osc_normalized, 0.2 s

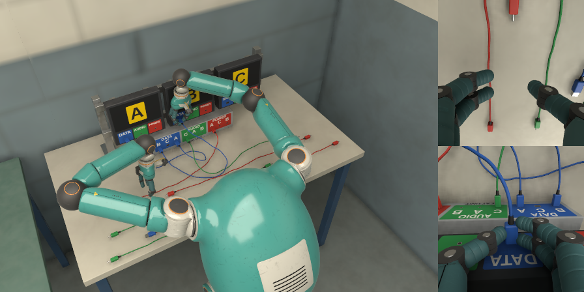R 599 -6 989, 10 5 -99, -5 100 5, 9, tips 0 -13 144, 12 13 146, -12 13 146. L 373 246 914, 2 11 -99, -100 1 -1, 40, tips 0 29 145, 12 -28 146, -12 -28 147. Base. Camera -609 439 2087, 63 -33 -70, -48 -88 -2

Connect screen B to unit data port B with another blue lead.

[0.028, -0.007, -0.006, 0.000, 0.000, 0.000, 1.00, 0.000, 0.000, 0.000, 0.000, 0.008, 0.006, 0.000, 0.000, 0.000, 0.000, 0.000, 0.000, 0.000, 0.000, 0.000, 0.37, 0.000, 0.000, 0.000, 0.000, 0.000, 0.000, 0.000, 0.000, 0.000, 0.000, 0.000, 0.000]
